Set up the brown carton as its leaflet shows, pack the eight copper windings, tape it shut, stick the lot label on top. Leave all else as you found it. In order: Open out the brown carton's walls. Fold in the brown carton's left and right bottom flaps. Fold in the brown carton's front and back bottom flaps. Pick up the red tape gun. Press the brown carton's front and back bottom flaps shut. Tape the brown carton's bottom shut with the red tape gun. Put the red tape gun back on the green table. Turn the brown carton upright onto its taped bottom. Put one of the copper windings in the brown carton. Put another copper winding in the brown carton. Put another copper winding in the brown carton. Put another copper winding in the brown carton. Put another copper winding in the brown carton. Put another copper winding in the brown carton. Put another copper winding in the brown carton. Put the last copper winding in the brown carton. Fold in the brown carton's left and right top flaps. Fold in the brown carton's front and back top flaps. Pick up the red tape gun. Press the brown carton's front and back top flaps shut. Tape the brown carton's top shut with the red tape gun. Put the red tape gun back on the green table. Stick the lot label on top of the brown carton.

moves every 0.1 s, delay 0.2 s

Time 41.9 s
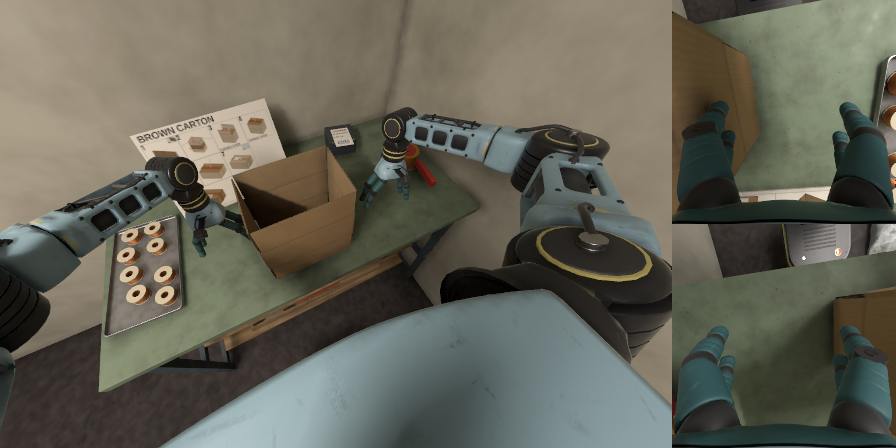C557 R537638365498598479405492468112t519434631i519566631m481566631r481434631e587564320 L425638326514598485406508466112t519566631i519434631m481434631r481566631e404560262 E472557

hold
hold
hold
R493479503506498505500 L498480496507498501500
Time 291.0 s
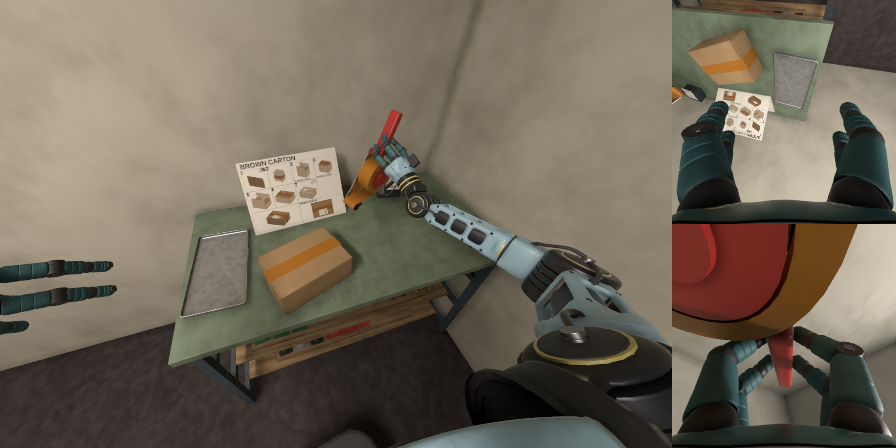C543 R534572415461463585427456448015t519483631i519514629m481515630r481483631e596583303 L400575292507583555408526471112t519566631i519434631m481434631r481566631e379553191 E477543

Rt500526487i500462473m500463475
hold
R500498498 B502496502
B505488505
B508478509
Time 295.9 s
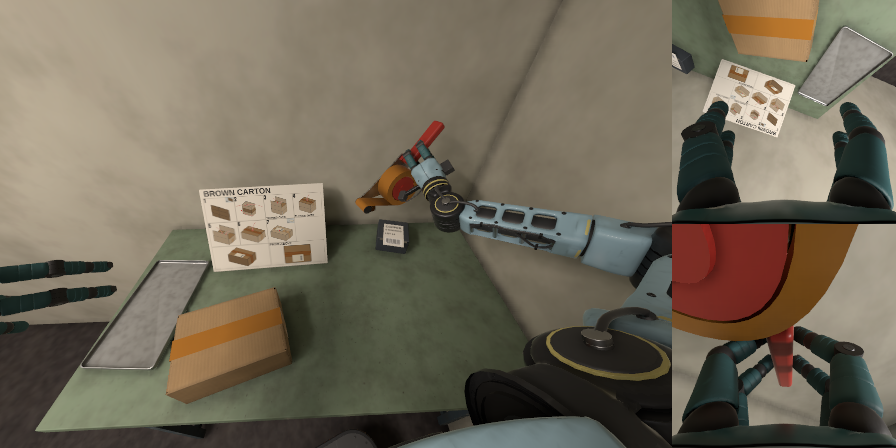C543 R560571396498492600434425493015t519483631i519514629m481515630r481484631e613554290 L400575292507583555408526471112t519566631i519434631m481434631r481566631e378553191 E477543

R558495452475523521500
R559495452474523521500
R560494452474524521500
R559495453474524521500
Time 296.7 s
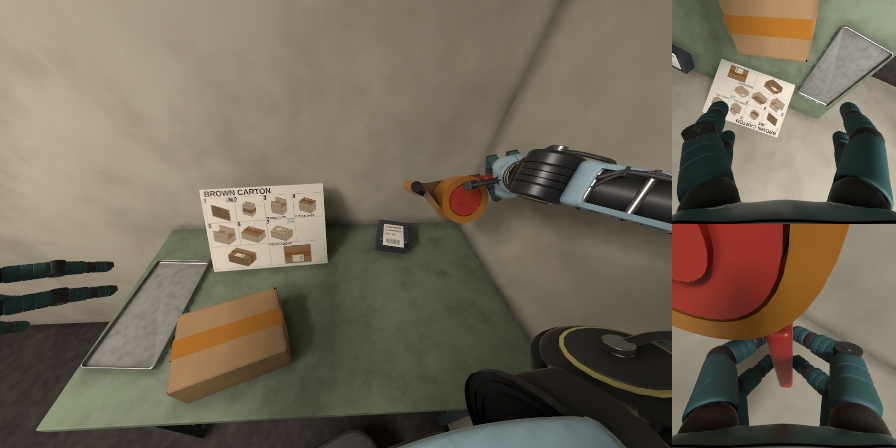C543 R599572366537555575487424563015t519483631i519514629m481515630r481484631e618533259 L400575292507583555408526471112t519566631i519434631m481434631r481566631e378553192 E477543

R520528476478532520500
R513534480479534520500
R509537483479534519500
R508539483480535519500
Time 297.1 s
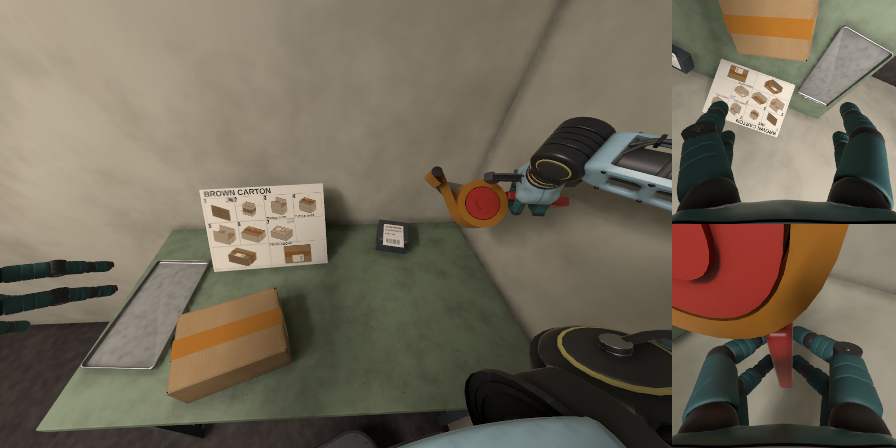C543 R608581356542580543528444578015t519483631i519514630m481515630r481484631e617533264 L400575293507583555408526471112t519566631i519434631m481434631r481566631e378553192 E477543

R507542483480535518500
R508545483481535518500
R507550483482535516500
R507556484484536515500
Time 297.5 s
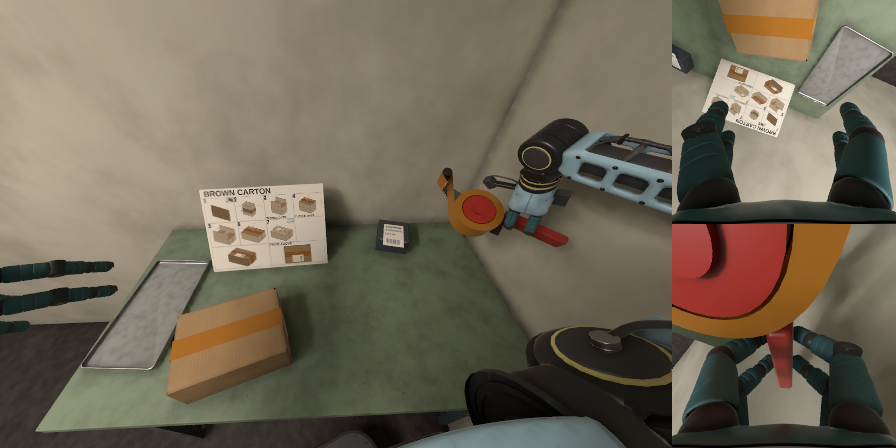C543 R610596350534594506567471568015t519483631i519514630m481515630r481484631e617539275 L400575292507583555408526471112t519566631i519434631m481434631r481566631e378553191 E477543

R507564485486536511500
R506568486488535508500
R506571486490533505500
R506572487491532504500
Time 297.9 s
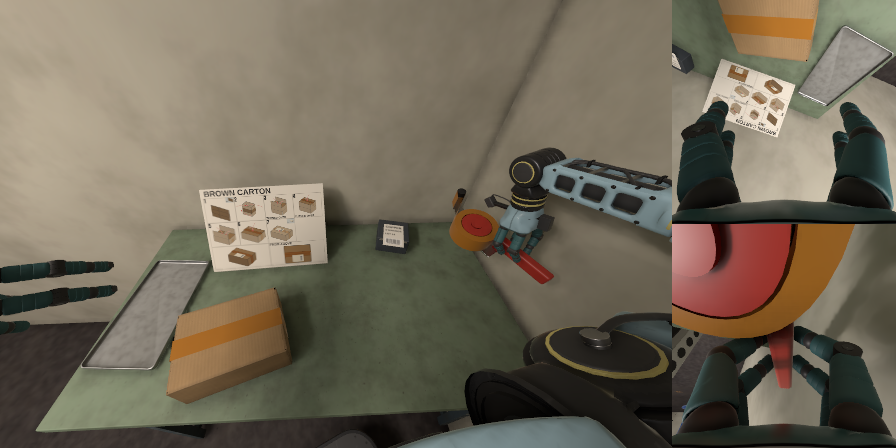C543 R612617345517596477592493538015t519483631i519515630m481515630r481484631e616547284 L400575292507583555408526471112t519566631i519434631m481434631r481566631e378553191 E477543

R505573487492531503500
R505573488493528502500
R504573491495521502500
R503571494498514501500
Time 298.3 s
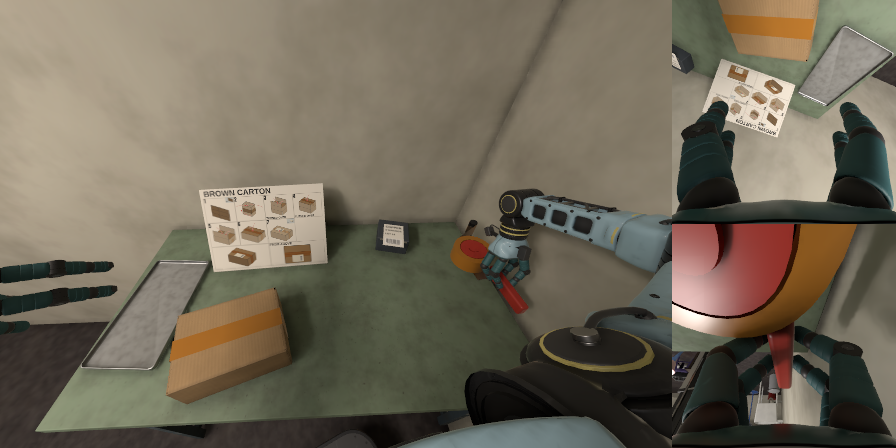C543 R614643340501592461600499502015t519484631i519515630m481515630r481484631e612559292 L400575292507583555408526471112t519566631i519434631m481434631r481566631e378553191 E477543

R501561496500507500500
R500547498
R500528499
hold
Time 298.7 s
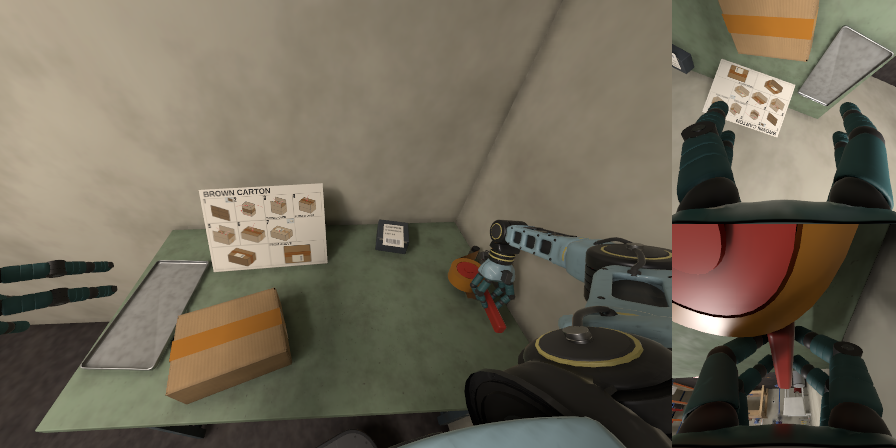C543 R615663339495590457599500489015t519484631i519515630m481515630r481484631e606571297 L400575292506583555408526471112t519566631i519434631m481434631r481566631e378553191 E477543

Rt500527485i500463475r500542468
hold
hold
R499499500501500500500r500541469
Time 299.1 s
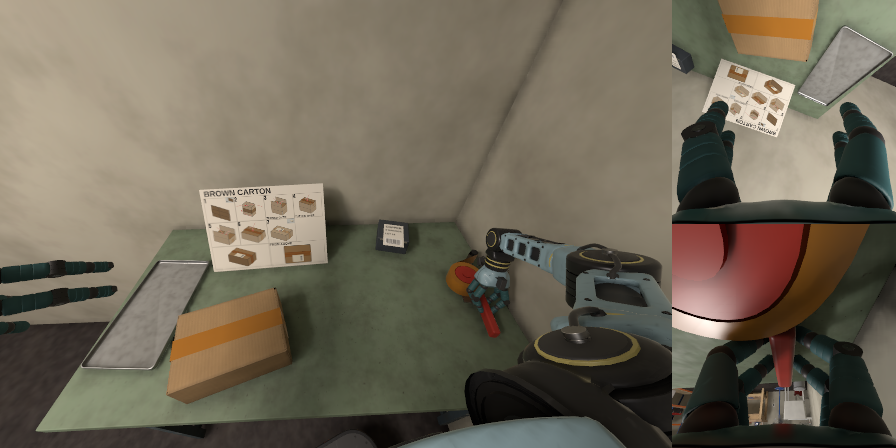C543 R615668339496591459599500489015t519484630i519515630m481515630r481484631e603576299 L400575292507583555408526471112t519566631i519434631m481434631r481566631e379553191 E477543

hold
R499499499t500514494i500479490m500480491r500524488
Rt500499500i500499500m500499500r500500501
R500498499t500498500i500502500m500502500r500498500
R500497499t500496500i500504500m500504500r500496500
R500483499500499500500t500490500i500510500m500510500r500489499
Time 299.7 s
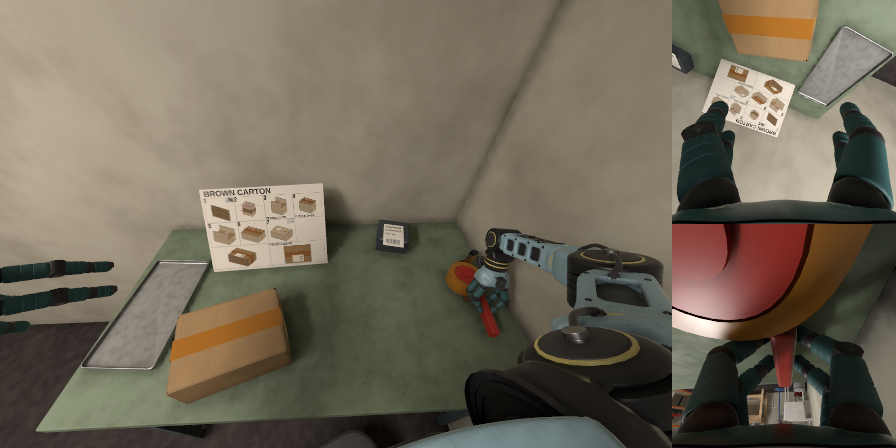C543 R615668339496591459599500489018t519483630i519517631m481517631r481483631e603576299 L400575292507583555408526471112t519566631i519434631m481434631r481566631e378553191 E477543

R498459499501497501500t500476500i500525499m500525499r500476499
R495441498503487501500t500468500i500533500m500533500r500467500
R489435497506473503500t500463500i500538500m500538500r500462500
R484441496508460504500t499476501i500527501m500529500
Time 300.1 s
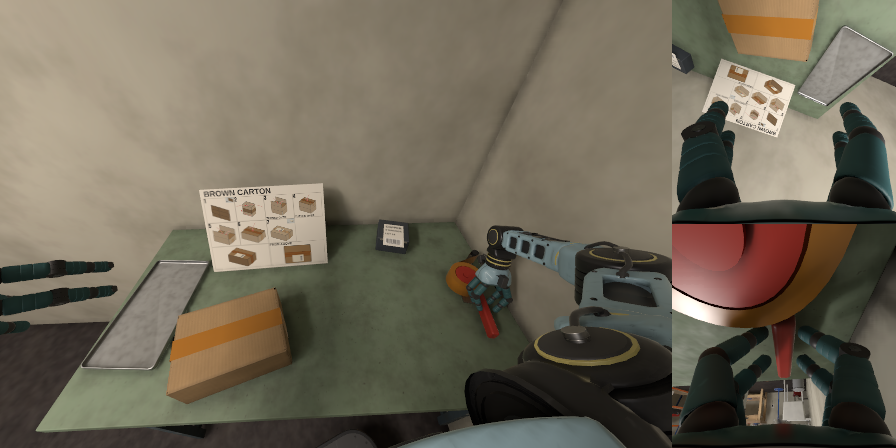C543 R615661339496592460600500491047t519467631i519531631m481531631r481469631e608568296 L400575292507583555408526471112t519566631i519434631m481434631r481566631e378553191 E477543

R480450496508452505500t499486500i500518499r500482499
R479457496509450505500t499494499i500509499m500508499e512465476
R479462497509449506500
R480464496509449506500i500502500
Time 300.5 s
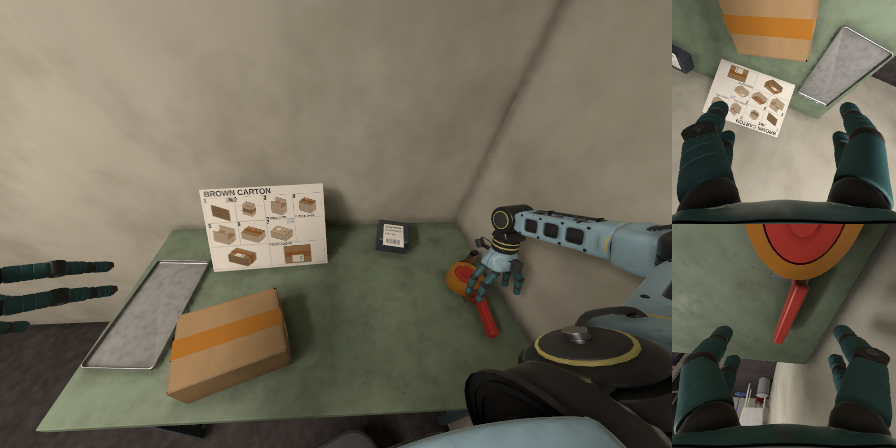C543 R610642339509595470593502536110t518437632i519563631m481564631r481436631e614552288 L400575292507583555408526471112t519566631i519434631m481434631r481566631e378553191 E477543

R481465496509449506500
R480465495510449506500
R479466495510449506500
R475470494509449507500
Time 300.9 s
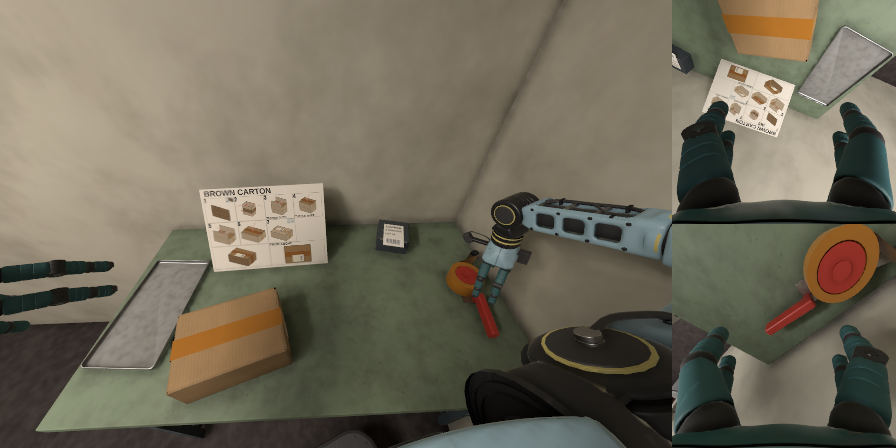C543 R603630339515598489557500582112t518434631i519566631m481565631r481434631e617541278 L400575292507583555408526471112t519566631i519434631m481434631r481566631e378553191 E477543

R471475492508449508500
R464481489507449510500
R458487487506450511500
R453491485505450512500
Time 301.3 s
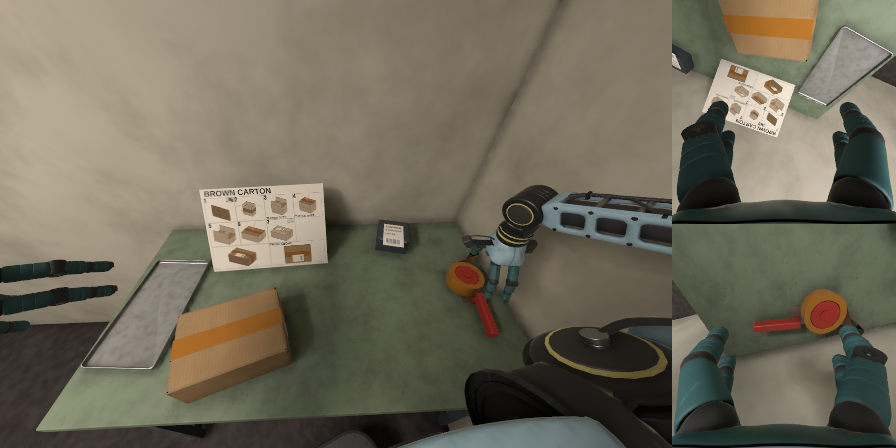C543 R596621338510599506509494599112t518434631i519566631m481565631r481434631e617535270 L400575292507583555408526471112t519566631i519434631m481434631r481566631e379553192 E477543

R450494483504450513500
R448496483503449514500e504511494
R447497483503449514500
R446497483503449514500
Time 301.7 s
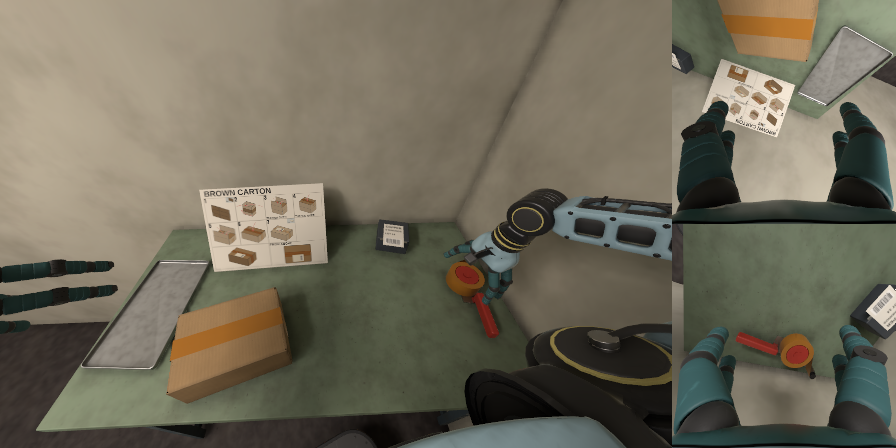C543 R581618333492599513454485588112t518434631i519566631m481565631r481434631e618533264 L400575293507583555408526471112t519566631i519434631m481434631r481566631e378553192 E477543

R447497483503449513500
R446497483503449513500
R446497484503449514500
R455497486503458512500
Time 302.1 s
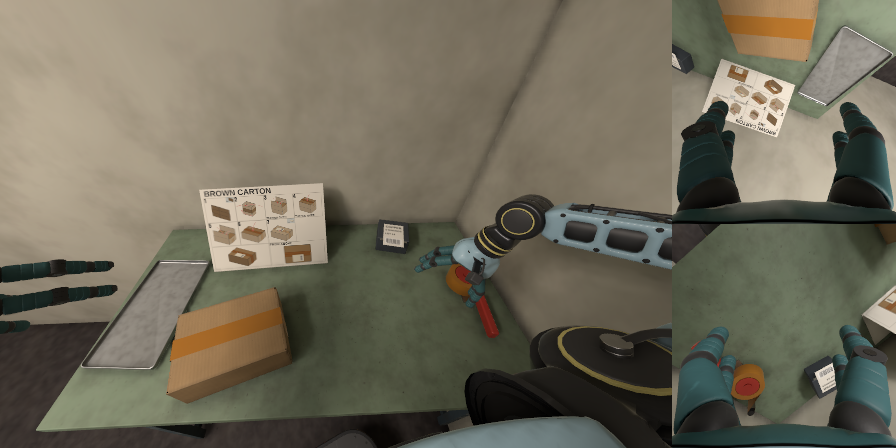C543 R561616327470595503413471541112t518434631i519566631m481565631r481434631e619539267 L400575293507583555408526471112t519566631i519434631m481434631r481566631e378553192 E477543

R473498491502474508500
hold
hold
hold
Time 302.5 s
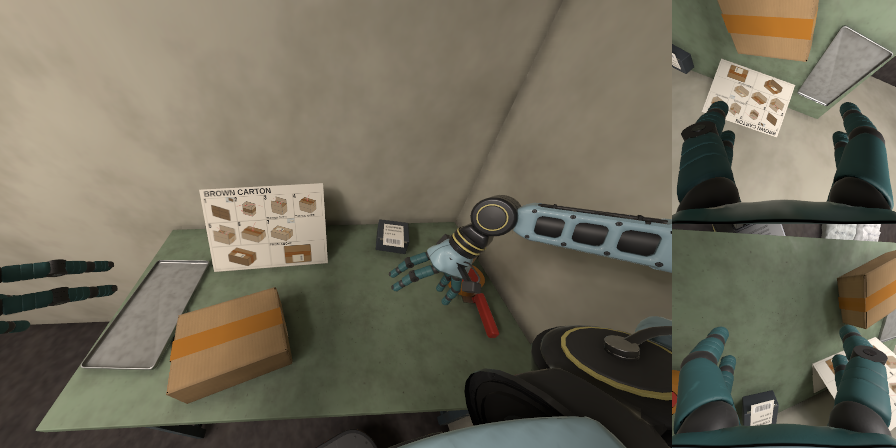C543 R547616322460591490408460500112t518434631i519566631m481565631r481434631e619544273 L400575292507583555408526471112t519566631i519434631m481434631r481566631e379553191 E477543

R500500499
B499500501
B491502506
B478506515
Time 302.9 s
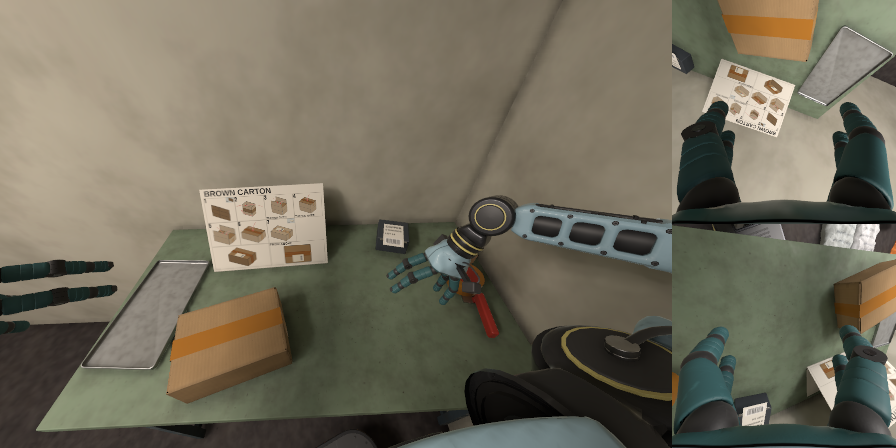C543 R547616322460591490409459499112t518434631i519566631m481565631r481434631e619544274 L400575292507583555408526471112t519566631i519434631m481434631r481566631e379553192 E477543

B462510524
B451512532
B446513535
B447513535
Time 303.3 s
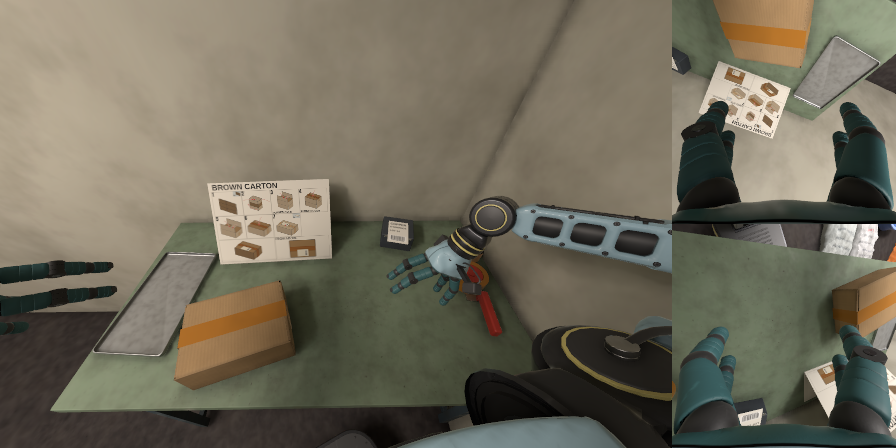C544 R547616320460591489409459499112t518434631i519566631m481565631r481434631e619543268 L401575291507583555408526471112t519566631i519434631m481434631r481566631e380552182 E477543

B455512530
B468508521
B484504510
hold
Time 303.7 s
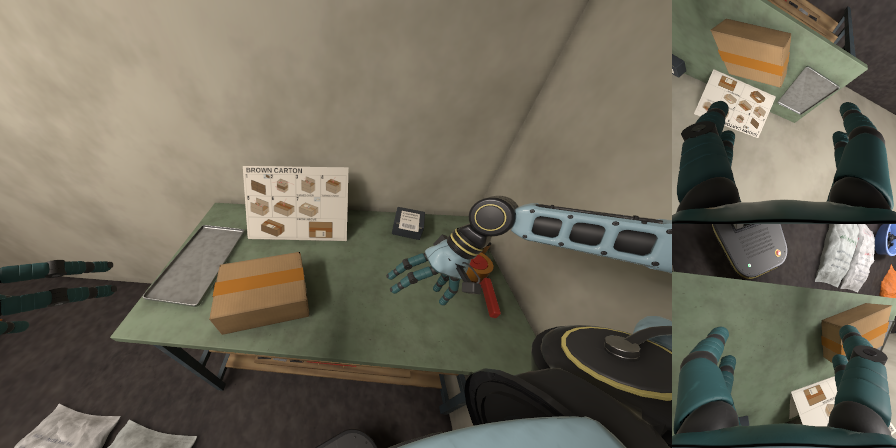C543 R547615323460591491409459499112t518434631i519566631m481565631r481434631e619544277 L400575293507583556408527472112t519566631i519434631m481434631r481566631e379554195 E477543

hold
hold
hold
hold
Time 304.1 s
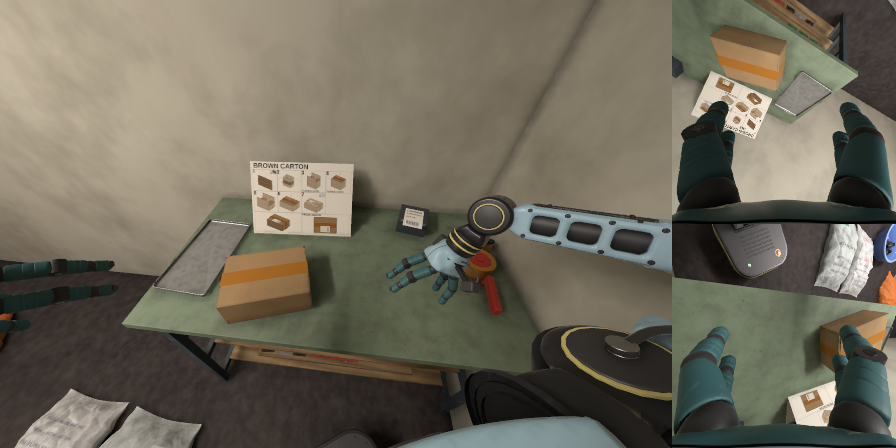C543 R546616322460591490409459499112t518434631i519566631m481565631r481434631e619544273 L400575292507583555408526471112t519566631i519434631m481434631r481566631e379553191 E477543

hold
hold
R500500501
hold
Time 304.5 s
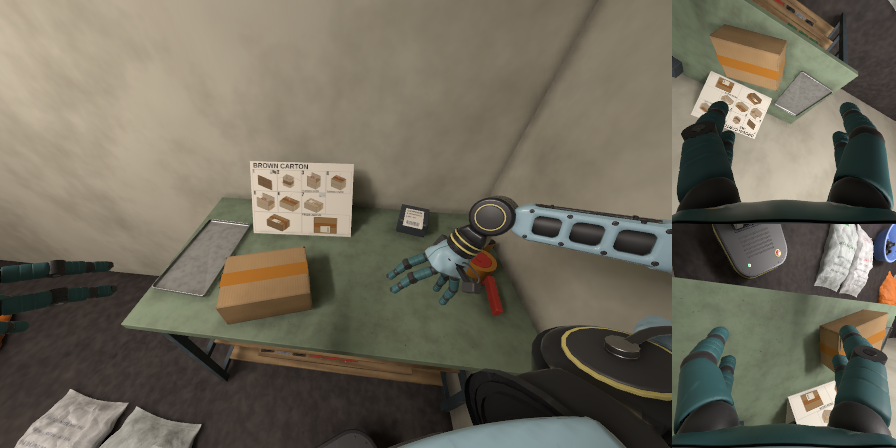C543 R547616322460591490409459499112t518434631i519566631m481565631r481434631e619544274 L400575293507583556408526471112t519566631i519434631m481434631r481566631e379553192 E477543

hold
hold
hold
R500501499 L500501498
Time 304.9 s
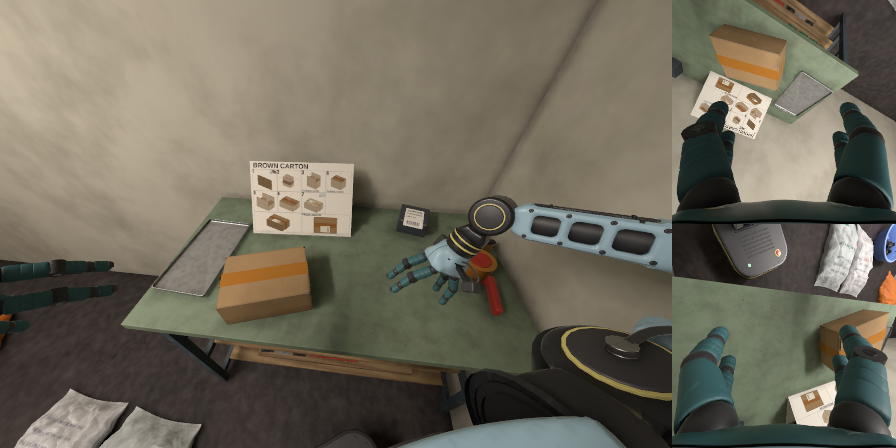C543 R547616322460591490409459499112t518434631i519566631m481565631r481434631e619544273 L400575292507583555408526471112t519566631i519434631m481434631r481566631e379553191 E477543

R500507499e500507501 L500507499e500507501
R500515500e500516501 L500515500e500516501
R500524499e500523500 L501524499e500523500
R501531499e500527501 L501531499e501526498
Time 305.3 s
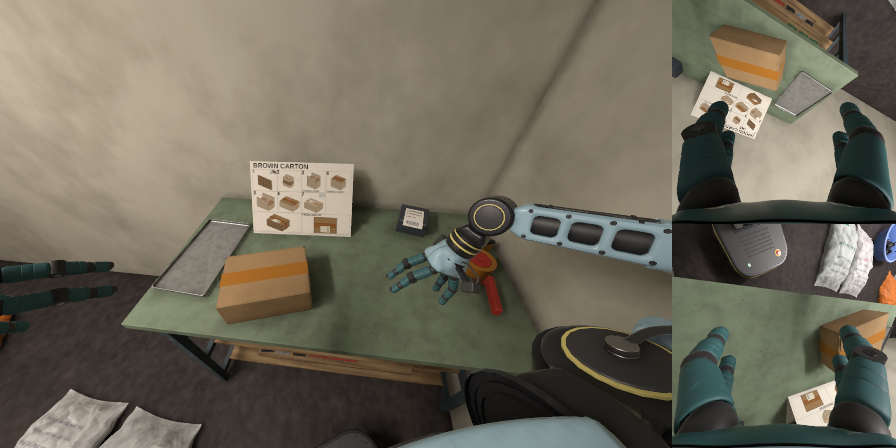C543 R546616322460591490409459499112t518434631i519566631m481565631r481434631e619544274 L400576293507583555408526471112t519566631i519434631m481434631r481566631e379553192 E477543

R501531498e500527501 L500531498e501526498
R501528498e500527501 L500528498e500526499
R500524499e500525500 L500525498e500526501
R500522499e500525500 L500522499e499526502
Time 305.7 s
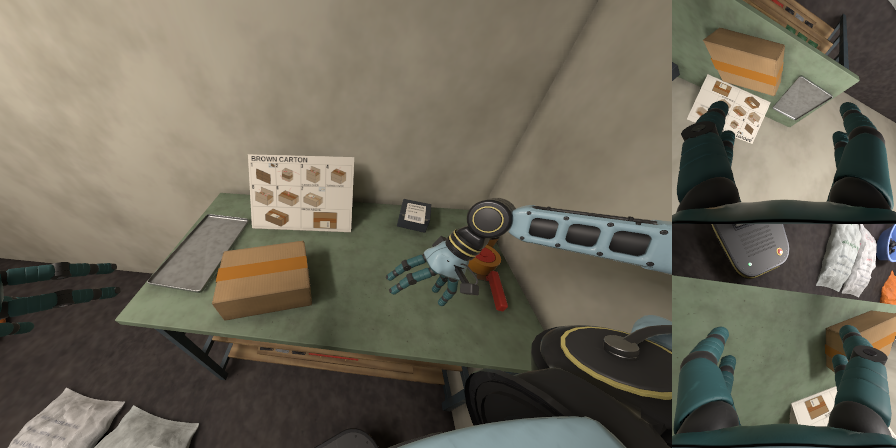C543 R547617322460591490409459499112t518434631i519566631m481565631r481434631e619545274 L400577292507583555408526471112t519566631i519434631m481434631r481566631e379554191 E477543

R500518499e500524499 L500518499e499526503
hold
hold
hold
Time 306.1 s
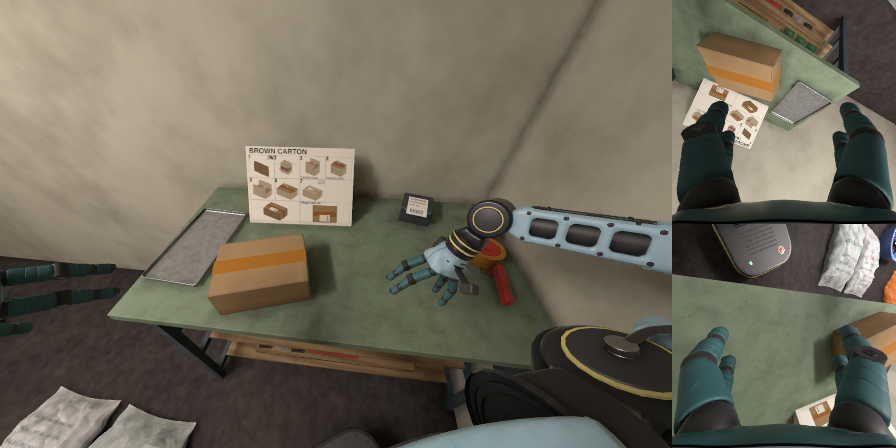C543 R547617322460591490409459499112t518434631i519566631m481565631r481434631e619544274 L400576292507583555408526471112t519566631i519434631m481434631r481566631e379554191 E477543

hold
R507498518504512502500t500502500i500498500m500498500r500503500
R513495538508525504500t500513500i500488500m500488500r500512500
R518492553511535506500r500512500
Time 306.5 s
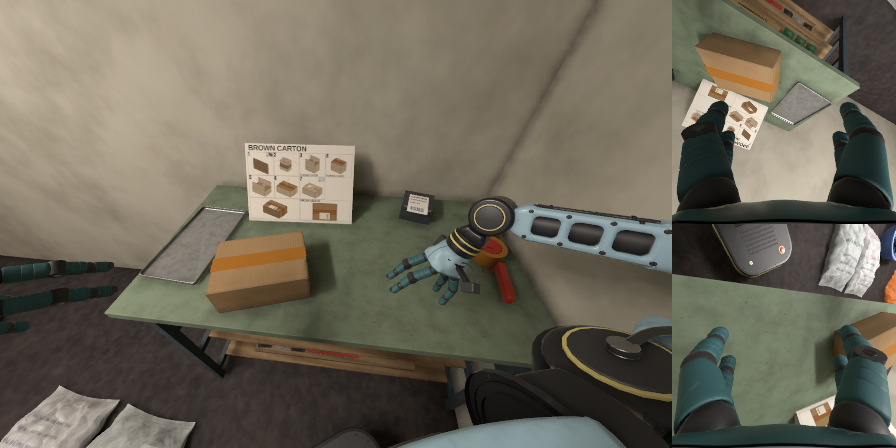C543 R547616323459591492409459501112t518435631i519566631m481565631r481435631e619544274 L400576292507583555408526471112t519566631i519434631m481434631r481566631e379554192 E477543

R520491557512539506500t500512500i500489500m500489500r500511500
R520491558512539506500t500512500i500490500m500489500r500511500
R520491558512539506500t500513501i500489500m500489500r500511500
R519491558513539506500t500512500i500489500m500489500r500511500
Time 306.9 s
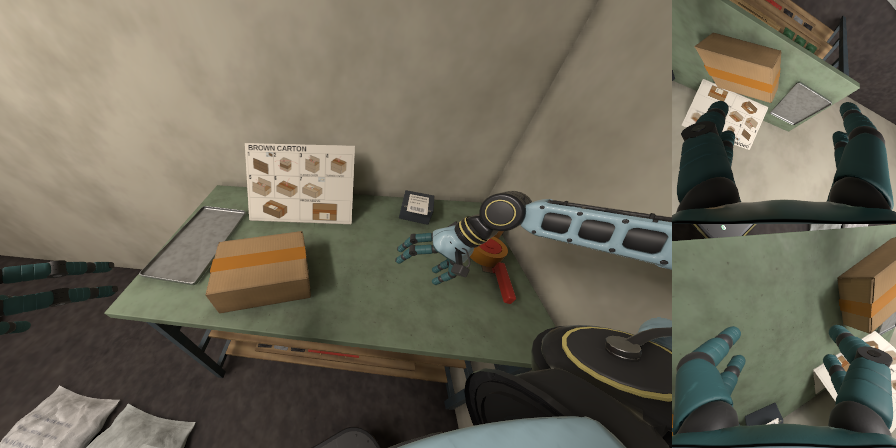C543 R553613342456587520419452532087t518450631i519553631m481552631r481448631e619542271 L400576292507583555408526471112t519566631i519434631m481434631r481566631e378554192 E477543

R518491558513540506500t500512500i500490500m500489500r500511500
R518491558513540506500t500511500i500489500m500489500r500511500
R518491558513540506500t500505500i500489500m500489500r500511500
R518491559513539506500t500504500i500490500m500496500r500505500
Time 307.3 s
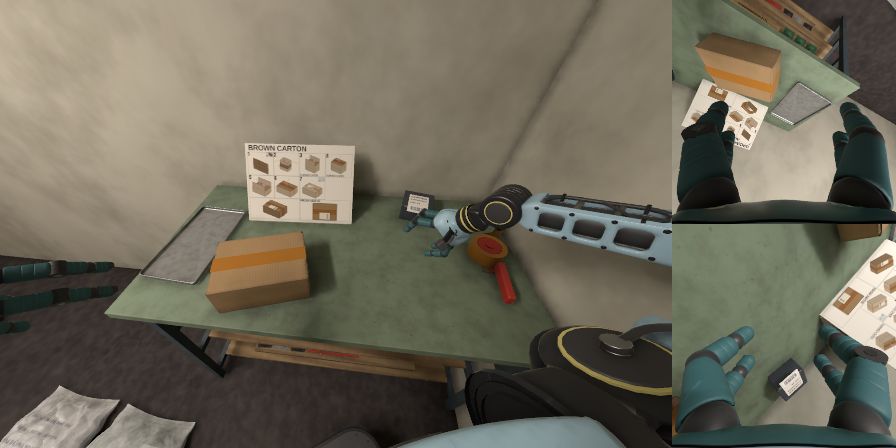C543 R558611360465581546439443555063t518463631i519542632m481541631r481459631e618543274 L400576292507583555408526471112t519566631i519434631m481434631r481566631e379554192 E477543

R518491560514539506500i500496500m500495500r500505500
R517490560514540506500i500499499m500498499r500502499
R517490560514540506500t500505499i500493499m500491499r500508499
R516491560514540506500t500501500i500499500m500499500r500501500
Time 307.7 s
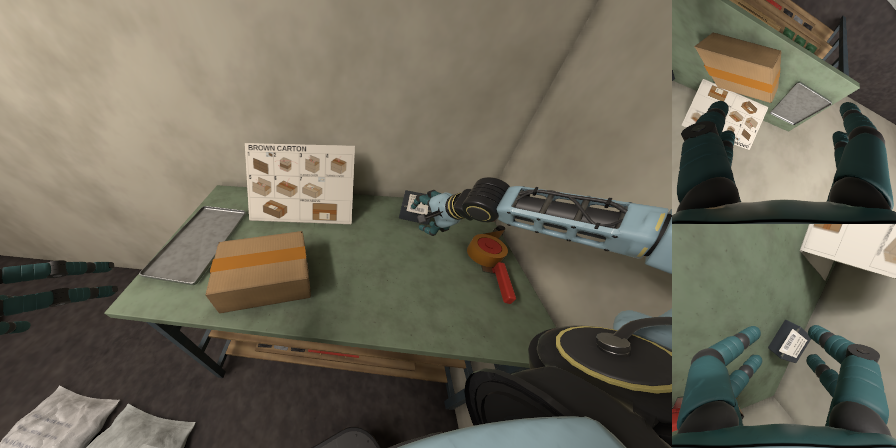C543 R565608383488571570475430567048t518468631i519533632m481533631r481467631e616550285 L400576292506583555408526471112t519566631i519434631m481434631r481566631e379554191 E477543

R516497558515539505500i500498500m500499500r500501500
R514516550519534503500t500498500i500501500
R511537539523526500500r500499500
R506552523525516497500
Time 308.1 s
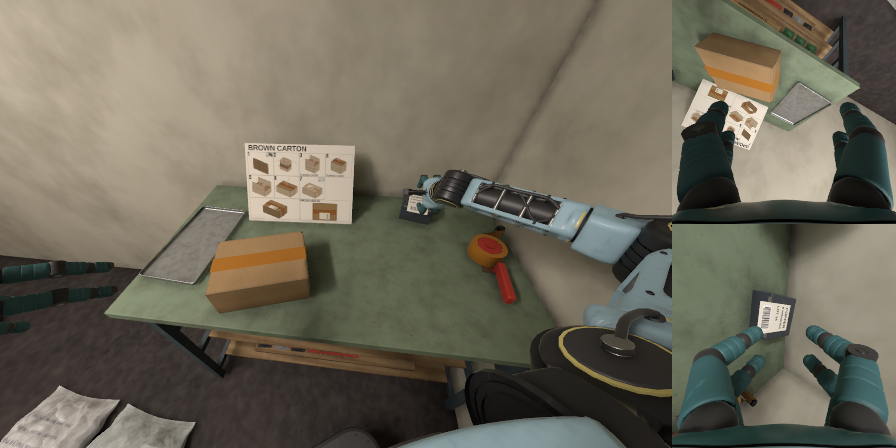C543 R571607401513561578505421561044t518470631i519531631m481531631r481470631e610559296 L400576292506583555408526471112t519566631i519434631m481434631r481566631e379554191 E477543

R503554510522507495500e478534514
R500539501515502496500
hold
hold
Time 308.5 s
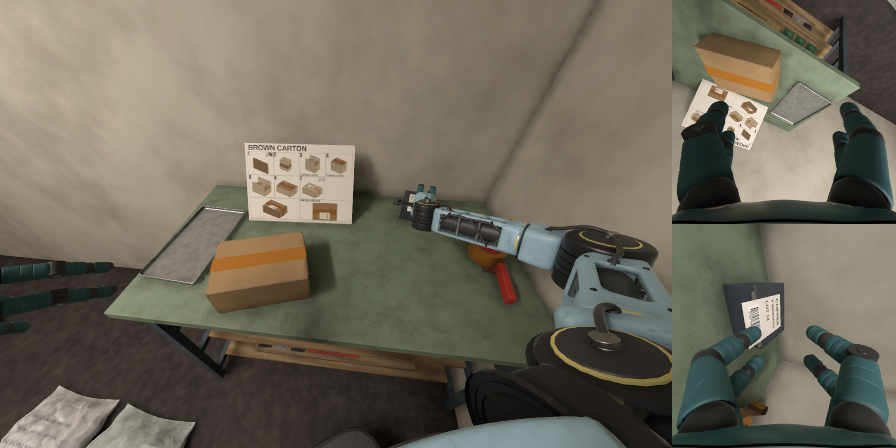C543 R573622410530540586513409538046t518469631i519531631m481531631r481469631e600571304 L400575292506583555408526471112t519566631i519434631m481434631r481566631e379553191 E477543

R500501498
hold
hold
hold
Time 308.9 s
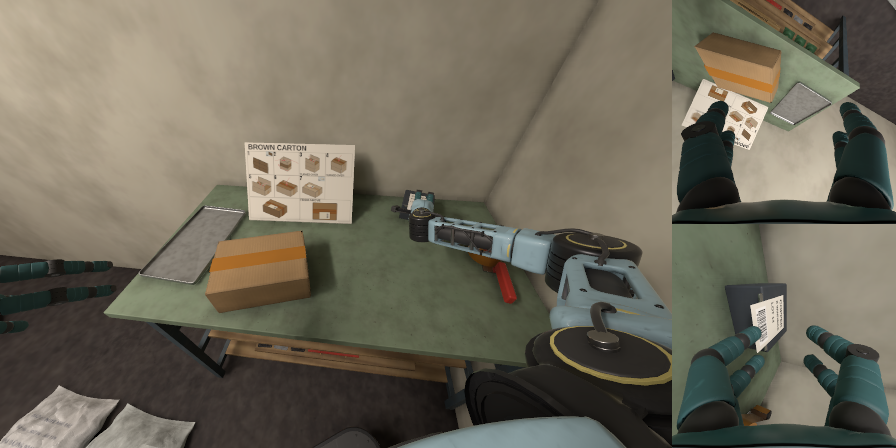C543 R573625410530536588512407534046t518469631i519531631m481531631r481469631e599573305 L400575292507583555408526471112t519566631i519434631m481434631r481566631e379554191 E477543

hold
R501500500
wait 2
R500499500
hold
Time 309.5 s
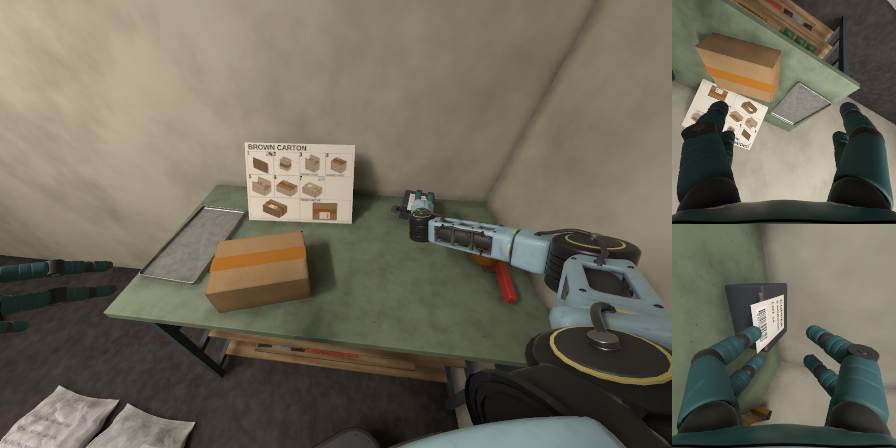C543 R573625410530536588512407534046t518469631i519531631m481531631r481469631e599574305 L400575292507583555408526471112t519566631i519434631m481434631r481566631e379554191 E477543

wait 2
R495499488
R492499480
R492499480
R496499488
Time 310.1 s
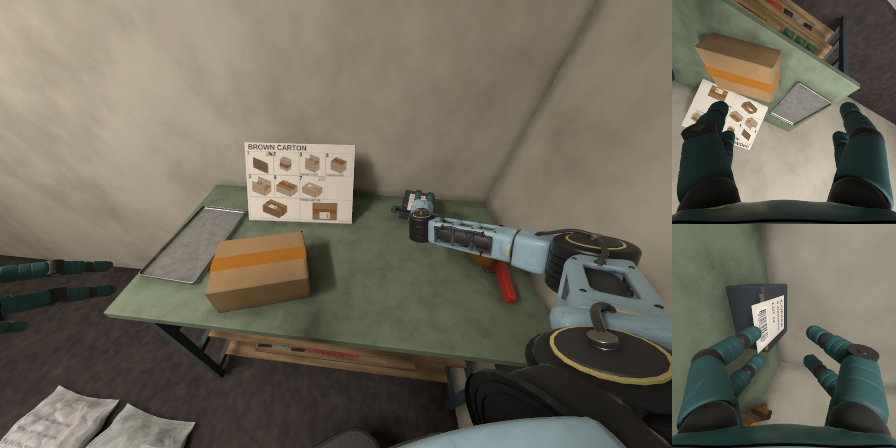C543 R572625407530536588512407534046t518469631i519531631m481531631r481469631e600573304 L400575292507583555408526471112t519566631i519434631m481434631r481566631e379554191 E477543

hold
hold
hold
R500510499502499499500t500505500i500495500m500495500r500505500
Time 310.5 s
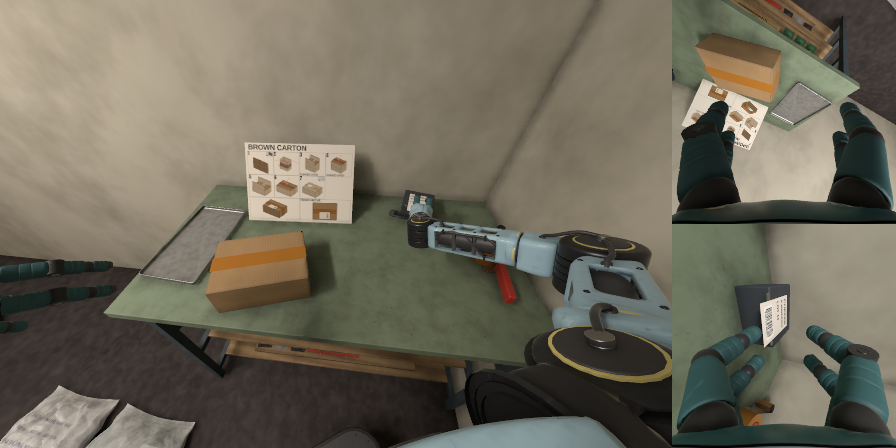C543 R571625405530536588512407534046t518469631i519531631m481531631r481469631e600573304 L400575292507583555408526471112t519566631i519434631m481434631r481566631e379554191 E477543

R500519499
R500527499503499499500i500495500m500495500r500505500
R501529501503500499500t500505500i500495500m500495500r500505500
R502527505503500499500t500505500i500495500m500495500r500505500
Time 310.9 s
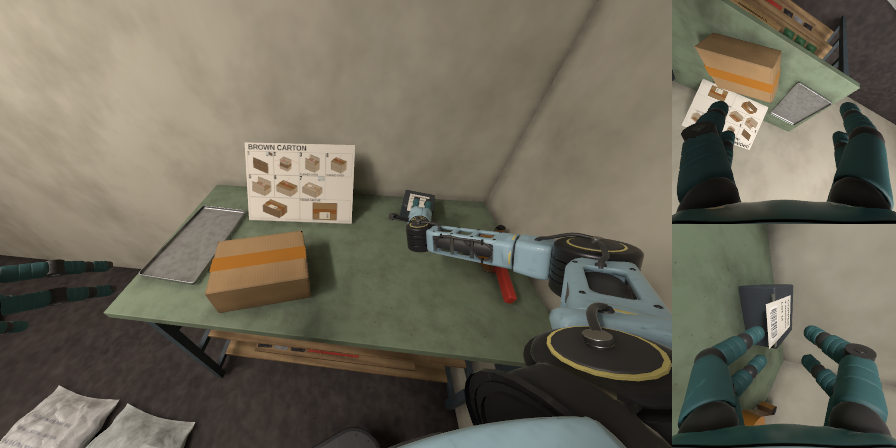C543 R571629405530535589511406533039t518473631i519528631m481527631r481472631e600574304 L400575292507583555408526471112t519566631i519434631m481434631r481566631e379554191 E477543

R504522511503500499500i500495500m500495500r500505500
R507515517t500505500i500495500m500495500r500505500
R508508521t500505500i500495500m500495500r500505500
R506502516i500495500m500495500r500505500
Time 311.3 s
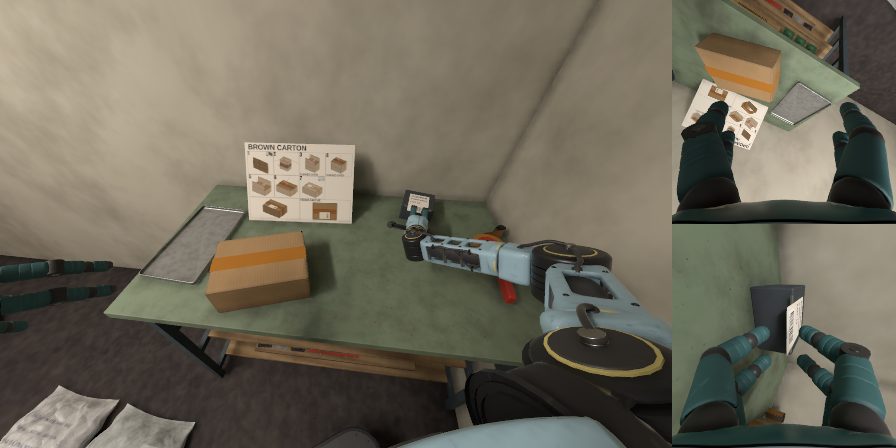C543 R572638408530531590509405529027t518478631i519522631m481522631r481478631e594581306 L400575292507583555408526471112t519566631i519434631m481434631r481566631e379554191 E477543

Rt500505500i500495500m500495500r500505500
R502499502t500505500i500495500m500495500r500505500
Ri500495500m500495500r500505500
Rt500505500i500495500m500495500r500505500
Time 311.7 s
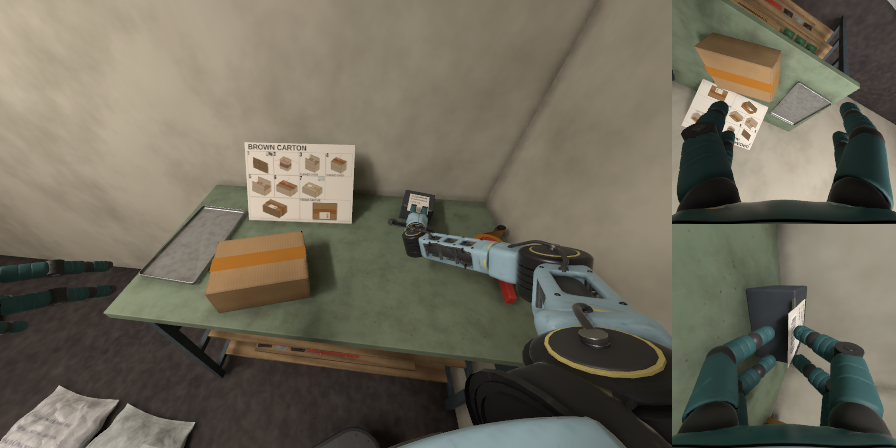C543 R574639413530531590509405529016t518484631i519516631m481516631r481484631e592582307 L400575292507583555408526471112t519566631i519434631m481434631r481566631e379554191 E477543

R500499499t500505500i500495500m500495500r500505500
Ri500495500m500495500r500505500
Rt500505500i500495500m500495500r500505500
Rt500505500i500495500m500495500r500505500
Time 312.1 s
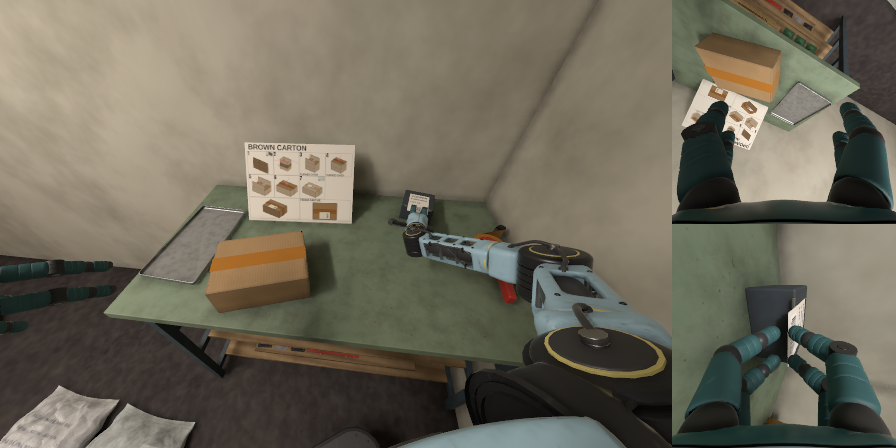C543 R574639413530531590509405529005t518490631i519511631m481511631r481489631e592582307 L400575292507583555408526471112t519566631i519434631m481434631r481566631e379554191 E477543

Rt500505500i500495500m500495500r500505500
Rt500502499i500497499m500497499r500503499
Rt500505497i500491496m500491496r500509496
Rt500504498i500493497m500494497r500506497
R500496498r500506498
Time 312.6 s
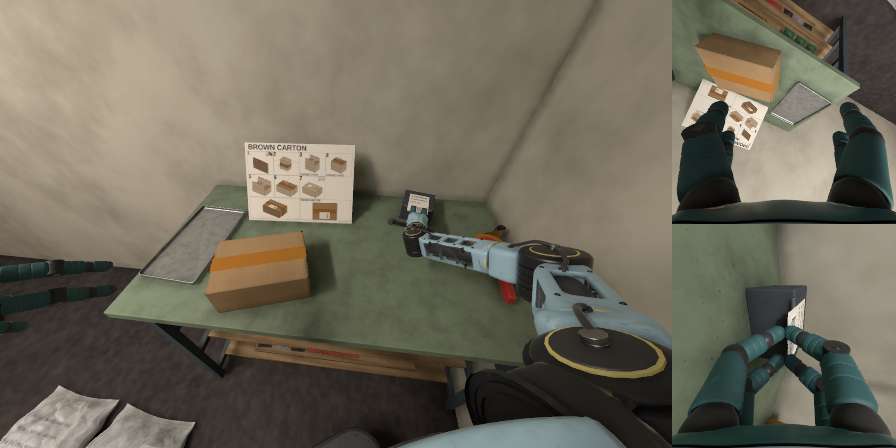C543 R574639413530531590509405529000t518494630i519507631m481506631r481494631e592582307 L400575292507583555408526471112t519566631i519434631m481434631r481566631e379554191 E477543

R498482494
R497465490
R496451488t500503499i500495498m500495498r500505498e521474494
R497445488e521471493
R497443489
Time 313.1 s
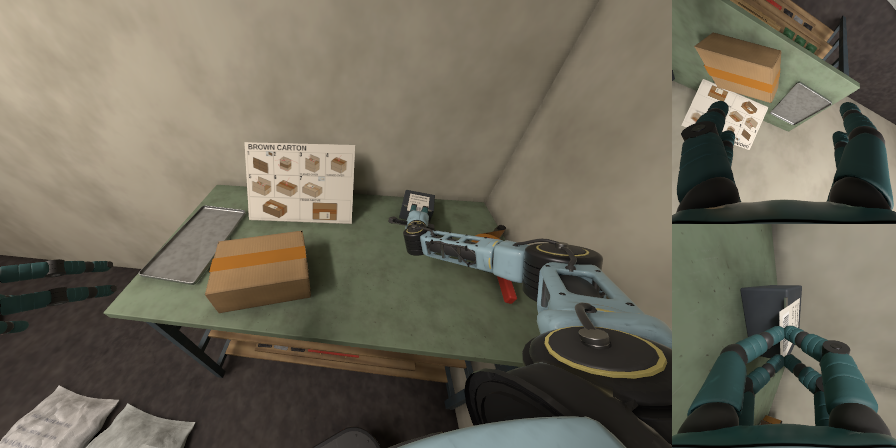C543 R573633411530531590509405529000t518494631i519507631m481506631r481494631e596578306 L400575292507583555408526471112t519566631i519434631m481434631r481566631e379554191 E477543

R497444488499500501500
R496444487497500501500m500495498
R494445484495500502500t500502499r500504498
R493445481493500502500
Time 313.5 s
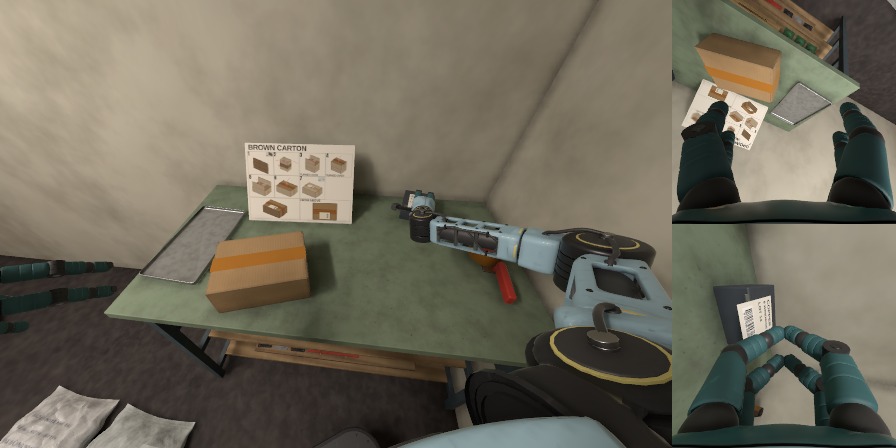C543 R572615407530532590510405530000t518494631i519507631m481506631r481494631e603569303 L400575292507583555408526471112t519566631i519434631m481434631r481566631e379554191 E477543

R493449480493500502500
R495463485494500502500i500496498m500496498
hold
R499492497r500504498
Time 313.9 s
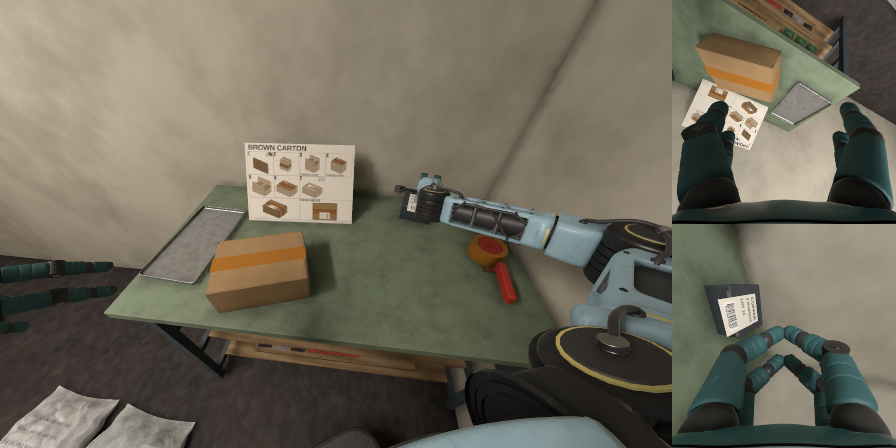C543 R570597401529539587512408537000t518494631i519507631m481506631r481494631e607562299 L400575292507583555408526471112t519566631i519434631m481434631r481566631e379554191 E477543

hold
hold
hold
R502511502501500499500t500499500i500499499m500499499r500501499
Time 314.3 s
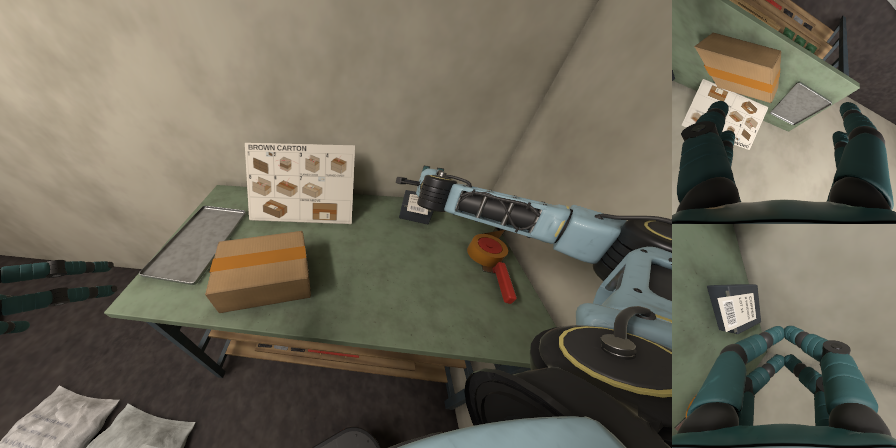C543 R569594400529541587513409539000t518494631i519507631m481506631r481494631e607561299 L400575292507583555408526471112t519566631i519434631m481434631r481566631e379554191 E477543

R503522505t500489500i500510500m500510500r500490500
R504531509502501499500t500478501i500522501m500522501r500478501
R504533510t500476500i500525500m500525500r500475500
R505534510502500500500i500518500m500519500r500481500
